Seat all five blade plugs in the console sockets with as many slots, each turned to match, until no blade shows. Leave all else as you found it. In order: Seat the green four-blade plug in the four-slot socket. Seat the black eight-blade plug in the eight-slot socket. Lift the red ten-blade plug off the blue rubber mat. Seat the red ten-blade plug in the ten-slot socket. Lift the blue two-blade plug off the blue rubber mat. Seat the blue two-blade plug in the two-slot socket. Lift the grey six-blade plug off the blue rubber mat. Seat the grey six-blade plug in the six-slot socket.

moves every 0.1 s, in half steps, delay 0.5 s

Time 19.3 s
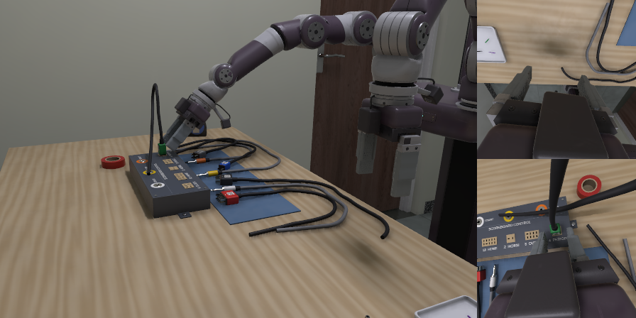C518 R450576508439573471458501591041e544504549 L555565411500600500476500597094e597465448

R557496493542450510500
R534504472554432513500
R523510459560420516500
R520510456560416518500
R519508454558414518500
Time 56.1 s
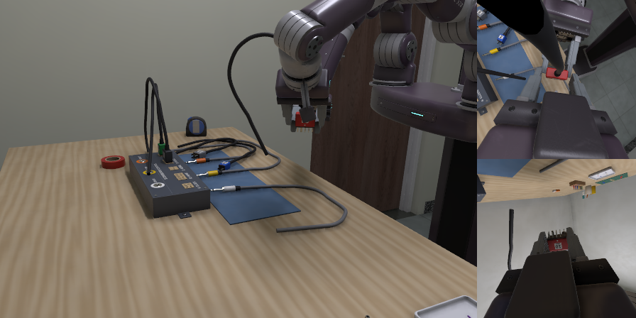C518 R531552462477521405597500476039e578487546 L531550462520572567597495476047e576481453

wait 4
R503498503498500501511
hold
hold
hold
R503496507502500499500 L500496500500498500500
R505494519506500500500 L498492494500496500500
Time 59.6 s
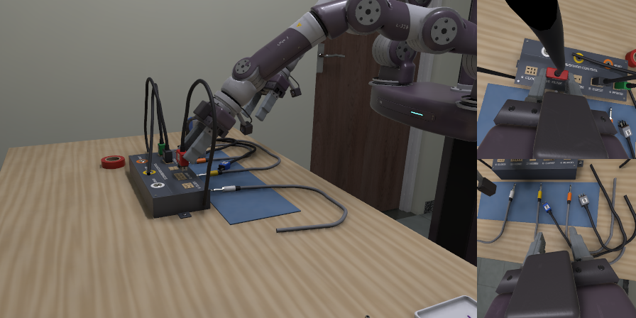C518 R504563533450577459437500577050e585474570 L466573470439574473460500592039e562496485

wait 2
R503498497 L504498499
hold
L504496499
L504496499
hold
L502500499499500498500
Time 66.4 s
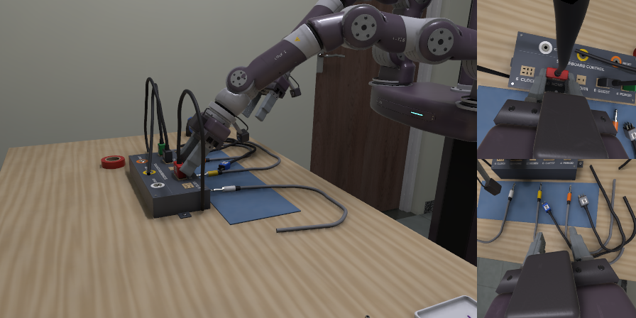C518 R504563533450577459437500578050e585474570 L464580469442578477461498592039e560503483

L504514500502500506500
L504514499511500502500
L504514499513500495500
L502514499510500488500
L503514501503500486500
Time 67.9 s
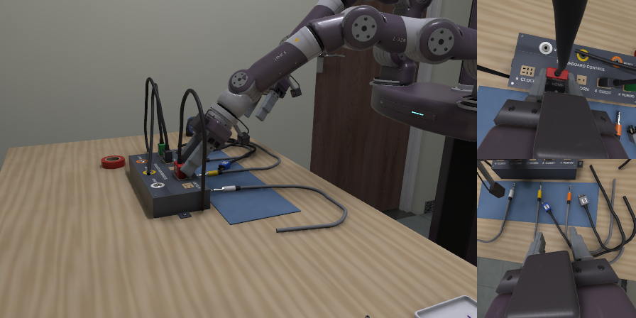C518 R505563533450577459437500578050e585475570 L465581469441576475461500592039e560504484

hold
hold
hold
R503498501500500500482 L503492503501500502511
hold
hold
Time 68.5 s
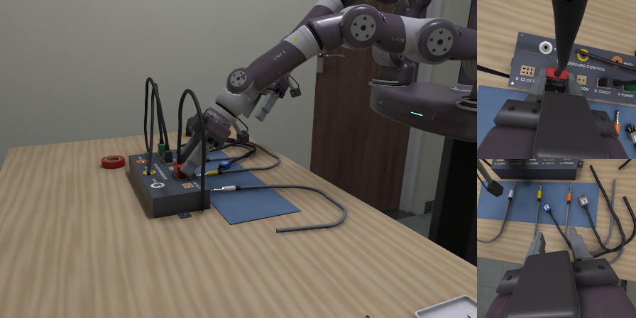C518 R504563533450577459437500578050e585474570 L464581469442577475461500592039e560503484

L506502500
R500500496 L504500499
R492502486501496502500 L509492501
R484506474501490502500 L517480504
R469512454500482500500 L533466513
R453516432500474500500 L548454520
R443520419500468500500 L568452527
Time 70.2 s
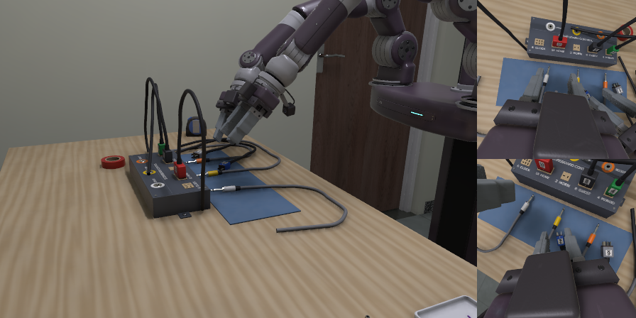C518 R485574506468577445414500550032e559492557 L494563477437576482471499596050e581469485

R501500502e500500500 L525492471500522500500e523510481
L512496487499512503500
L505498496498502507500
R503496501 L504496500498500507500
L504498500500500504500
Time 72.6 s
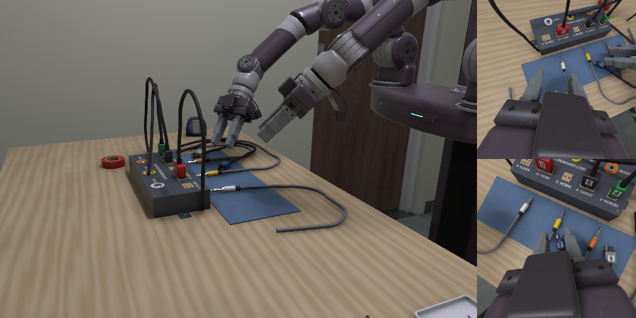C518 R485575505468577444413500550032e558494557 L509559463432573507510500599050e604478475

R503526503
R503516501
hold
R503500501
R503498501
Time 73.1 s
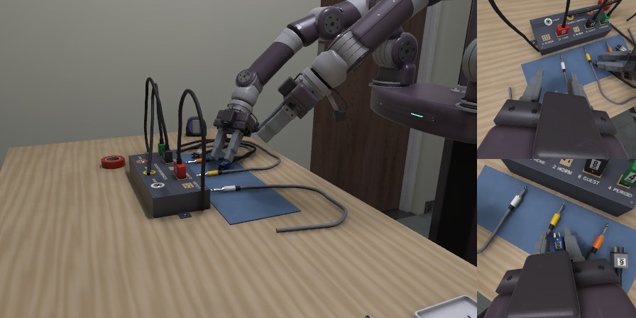C518 R484587505468577444413500550032e556503556 L509559463432573507510500599050e604478475

hold
R501498502500500500468
R503498501
hold
hold
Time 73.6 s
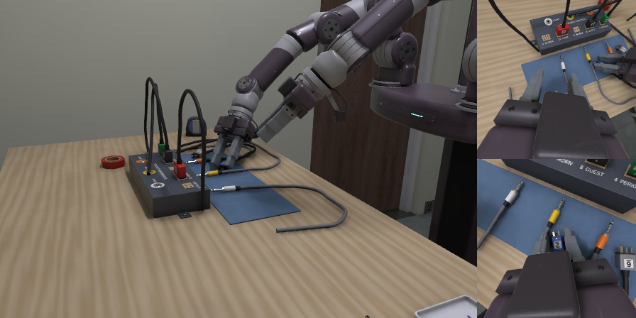C518 R484589505468577444413500550032e556505556 L509559463432573507510500599050e604478475

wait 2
R500480500 L503498501500500500486
R500460500
R502428499
R506406498498504494500
R515406490491516482500
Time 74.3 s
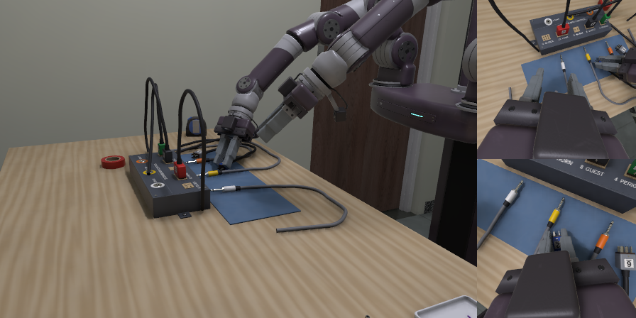C518 R484589505468577444413500550019e556505556 L509559463432573507510500599050e604478475

R529426480483530468500
R544452470476546449500
R557472463470558434500 L502498499499500498500
R563484459469564426500 L507498502493506492500
R565486456472566421500 L514496503481516484500
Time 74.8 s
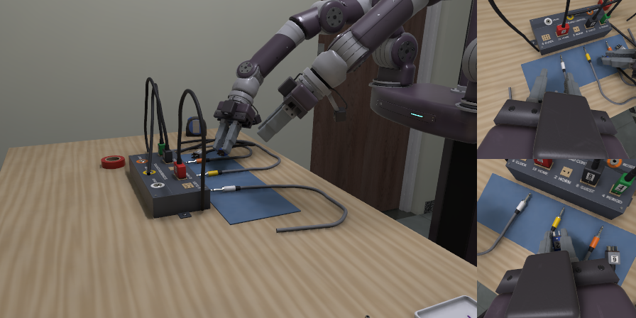C518 R485574505468576444415503552019e559491557 L509559463432573507510500599036e604478475

R563488457477566419500 L526494505470530471500
R563488457481566417500e499490487 L536492505465546460500e465448498
R565488456487568417500 L546492502476562460500
R565486458492566417500 L551494500497574469500
R565488458496566416500 L554494501522582485500
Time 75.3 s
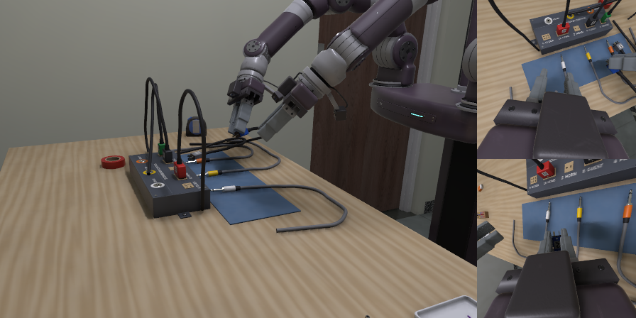C518 R496565497479576439454547575019e561483555 L509559463434575506512502599036e603477475

R563488457500564416500 L552492501541586501500
R561488457504562421500 L548490503551582515500
R555490464508558426500 L544490502551572521500
R541490473508542443500 L534492504540552521500
R528494485505528464500 L525494503527532515500
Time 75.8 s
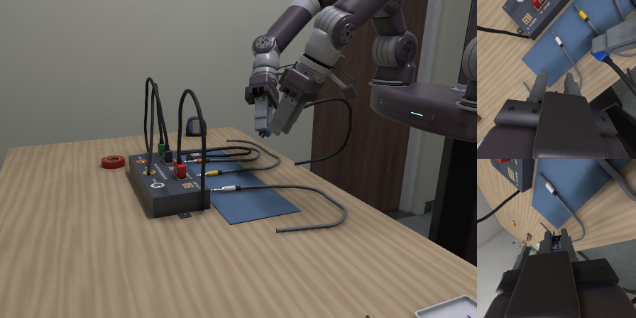C518 R512562486497576435544559568019e563478550 L519557464462591514557511582036e598468473

R515494494502514482500 L514496503516516509500
hold
R503496501499500498500 L501498504
R501498502
hold
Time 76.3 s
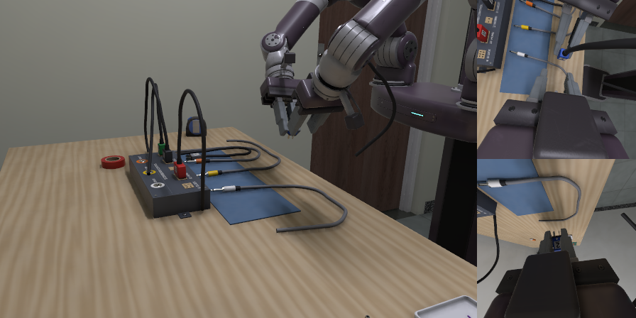C518 R527559475515576436596505529019e565475544 L531555464480571568596499529036e593479455

hold
hold
hold
hold
hold
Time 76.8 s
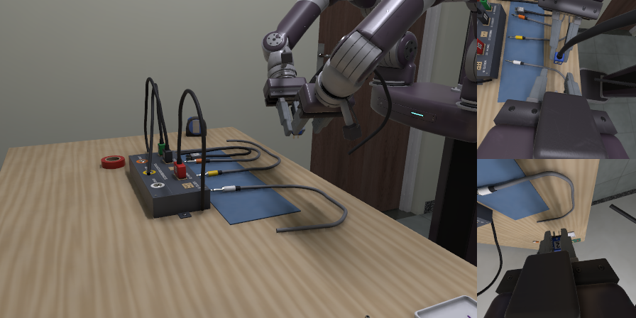C518 R528559475516575436597500525019e565475543 L532555464482567572597500525036e592480454

R501498504
hold
hold
hold
hold
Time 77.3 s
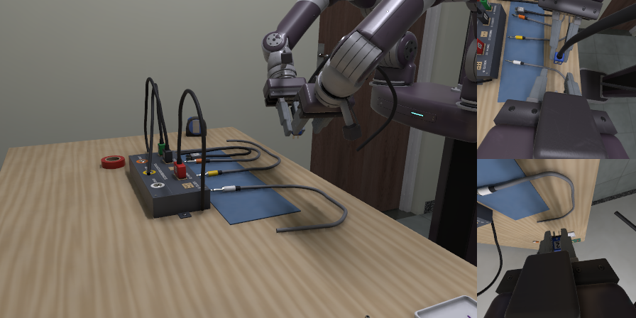C518 R528559475516575436597500525019e565475543 L532555464482567572597500525036e592480454

hold
hold
hold
hold
hold
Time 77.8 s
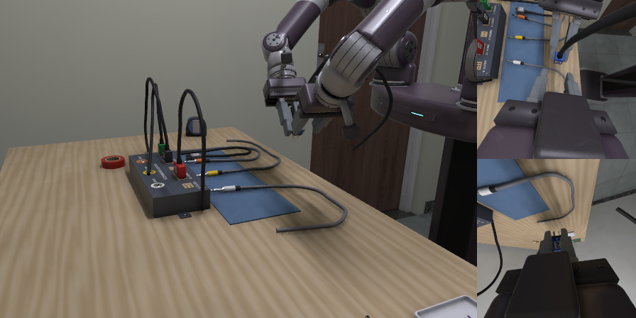C518 R528559475516575436597500525019e565475544 L532555464482567572597500525036e592480454

hold
hold
hold
hold
hold
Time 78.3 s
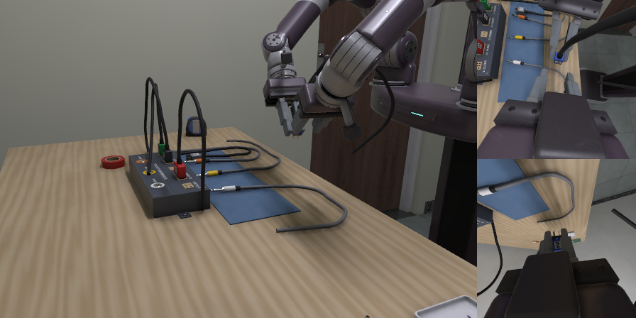C518 R528559475516575436597500525019e565475544 L532555464482567572597500525036e592480454

hold
hold
hold
hold
hold
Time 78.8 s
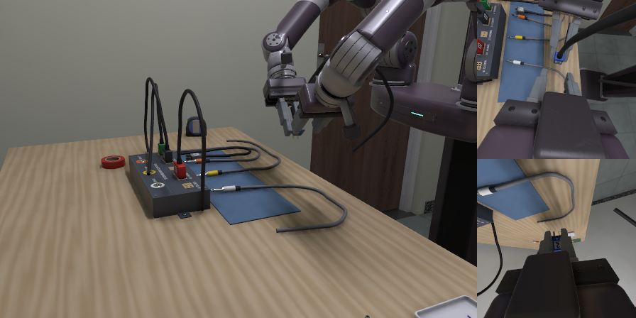C518 R528559475516575436597500525019e565475544 L532555464482567572597500525036e592480454

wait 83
L499502513499500498500
L497506527
L494508539499500498500
L493506543
L493504537
L495502526500500500500
L499500513
hold
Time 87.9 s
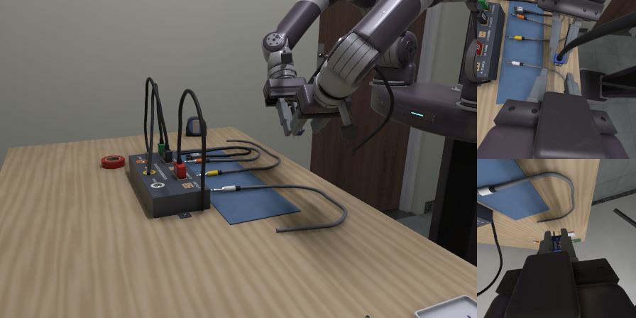C518 R528559475516575436597500525019e565475544 L531556467482567572597499525036e592480455

hold
hold
L501498502500500500464
hold
hold
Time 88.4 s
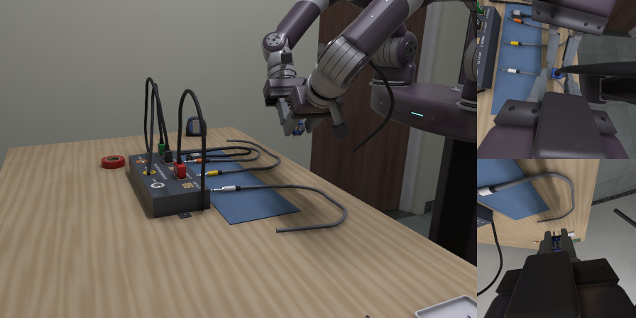C518 R528559475516575436597500525019e565475544 L529557474483567572597498525036e590480459

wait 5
R503498501500500500511
hold
hold
R499496509
R497494520
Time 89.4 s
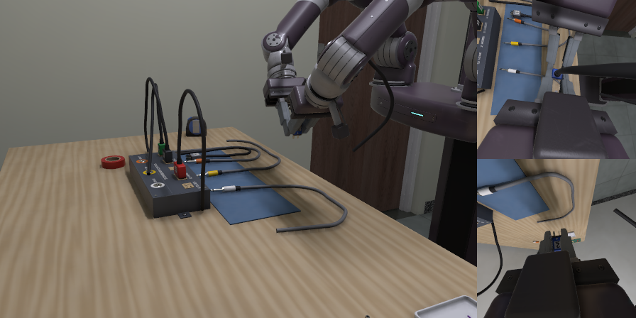C518 R528559475516575436597500525019e565475544 L529557474483567572597498525019e590480459

R490490542501498504500
R484488564505494509500
R473490585518482523500 L502494499
R465498604532466544500 L502492495500498500500
R456504615547450555500 L493490492498486505500
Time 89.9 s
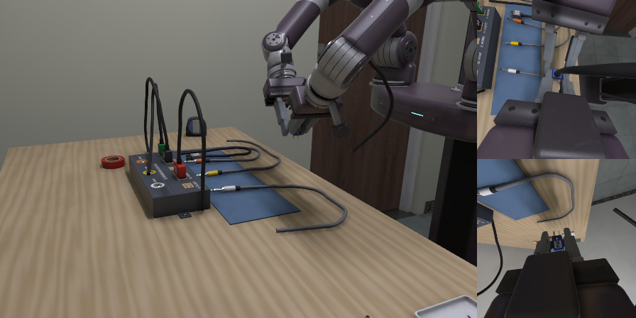C518 R528559477516575436597500525030e565475544 L529557474483567572597499525019e590480459

R450508622560438561500 L476492494495472510500
R444508627562430562500 L454498503491452516500
R442508627558428561500 L432506513490436523500
R444508627547428561500e512488508 L422510519484424525500e537494563
R444508627535428564500e514474542 L418512521479418523500e536508576
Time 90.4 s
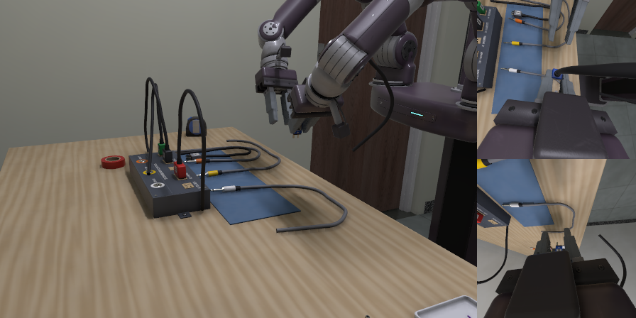C518 R520558499505589455586519548030e567468552 L528556473479567571596500528019e591479459

R451506617529434558500e514486548 L425512518480422516500e521506548
R459504599526446550500 L436514516485432510500
R463504583524454545500 L439516515489440504500
R470502567521462537500 L428512519500438500500
R478500555518472530500e529534525 L409516526515430494500e433564549
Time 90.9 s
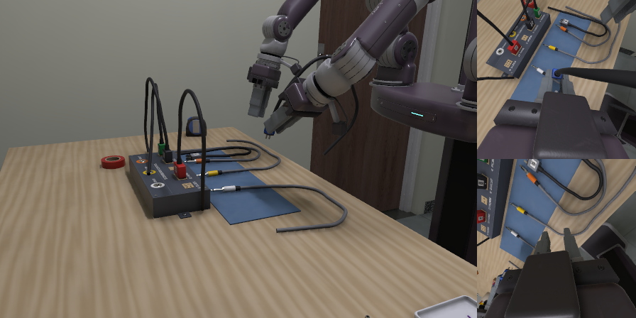C518 R504561531467594489527520594030e571462558 L510559476435565538564522573019e599477471

R488500535512484519500 L396520529529426491500
R489500521e521528511 L386524527536424493500
R495500510504498505500 L395530521535436495500
R501496502e523520504 L406530512528452500500
Re526528505 L426530503520466503500
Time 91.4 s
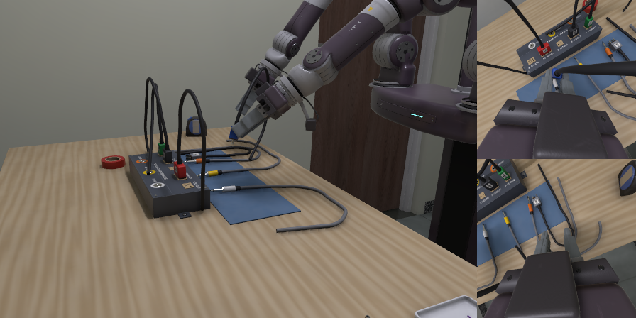C518 R496563550441580487485505599030e576466568 L493563480424565496519528594019e597486483

Re519522504 L449526496510482503500
Re511518502 L469518493503494503500
Re511518502
Re511518502
Re513518501
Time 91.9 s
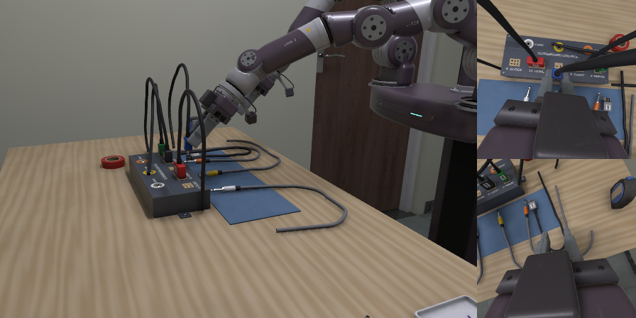C518 R494563554437576487480500598030e578469570 L466571484438574474465503594019e569503492

Re511516502
Re510514503 L502498499
Re510514503
Re510514503
Re510514503
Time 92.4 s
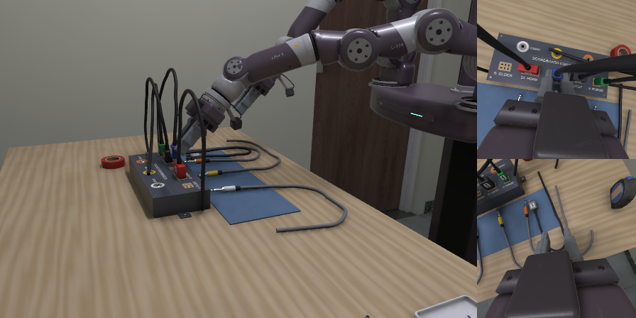C518 R494563554437577487480500598030e579469570 L460574483439574473460500592019e563515492

Re510514503
Re510514503
R501498497 L504496499
Re511514500
Re508510499
Re511512502
Re507506502 L504498499
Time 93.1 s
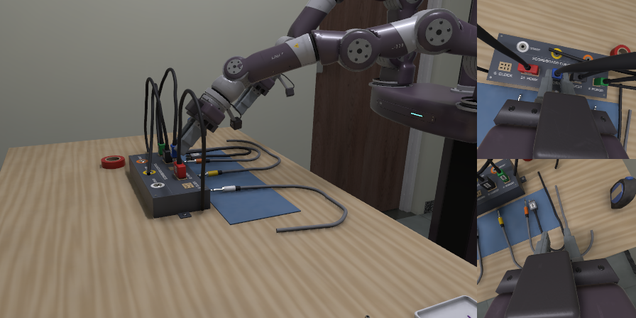C518 R494563554437577487480500598030e579470570 L460574483439574473460500592019e563515492

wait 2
L499508498502502499500
L497516497504504499500
L499516496
L501510497
L504508499
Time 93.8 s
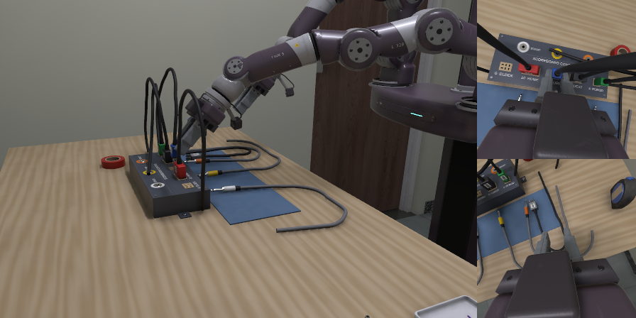C518 R494563553437577487480500598030e579470570 L460574483439574473460500592019e563515492

L504504499500498500500
L502502499
L500502500502500499500
hold
L501500497
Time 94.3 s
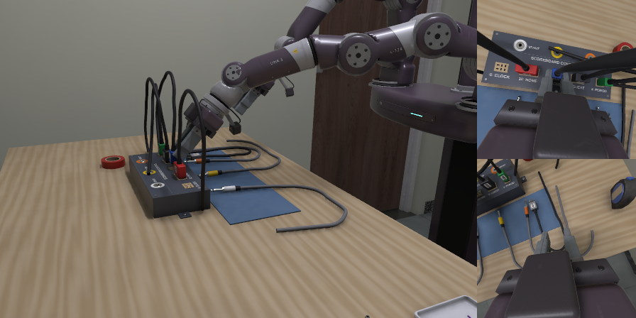C518 R494563553437577487480500598030e579470570 L459578483439575475462499592019e562517491

R502498499 L499500498501502502500
L500502500
L500506500
L502510499
L502510499500500500500
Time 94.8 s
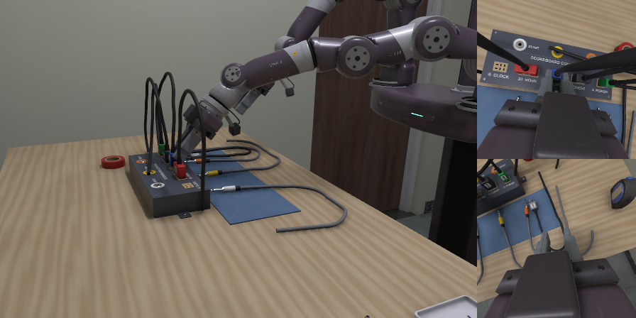C518 R494563553437577487480500598030e579470570 L459578482439576475461499592019e561519491

hold
R502498499
hold
hold
hold
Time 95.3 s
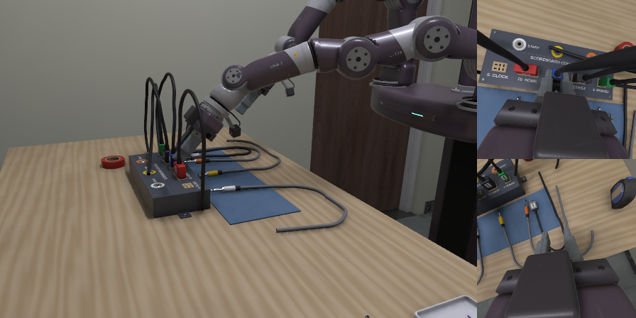C518 R494563553437576487480500598030e579470570 L459579482438575475462499592019e561520491

L502510499500500496500
L502514499501500491500
L502516499497500497500
Re500502500 L504516500494500507500e506498504
Re500504500 L504510500502500510500e508480499
Re500504500 L504512499510502505500e503480490
L503512497511502496500
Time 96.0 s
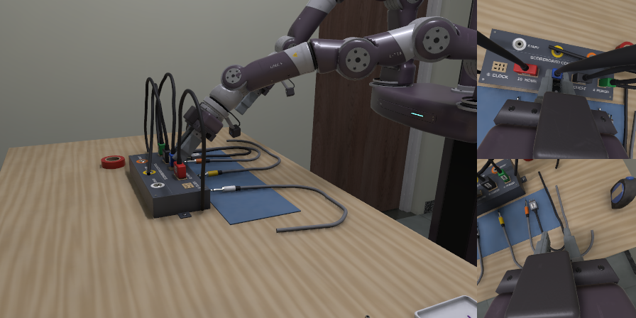C518 R494563553437577487480500598030e579470570 L459579482440576475461500592019e560522491

L504512499506500489500
L503510501501500491500
L504510500497500497500
L504506500498502501500
L504504500499502503500
